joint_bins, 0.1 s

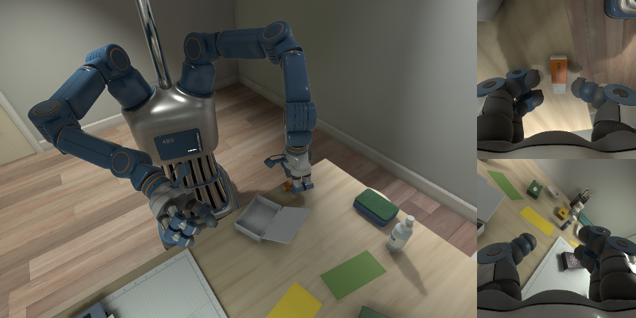R joints 28 85 70 76 38 -17 -75, 745 24 159, 79 55 -26, 59 -59 56, 50, tips 0 -37 116, 15 36 118, -15 35 118. L joints 38 63 49 68 112 -72 -159, 588 316 36, 3 0 -100, -100 -4 -3, 34, tips 0 29 108, 15 -27 109, -15 -28 110. Torso joints 74. Camera 1069 47 608, -73 16 -67, 27 96 -6

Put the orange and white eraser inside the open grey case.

128 128 128 128 128 128 128 111 128 128 128 128 128 128 128 128 128 128 129 128 128 127 129 127 75 128 128 128 128 128 128 128 128 128 128
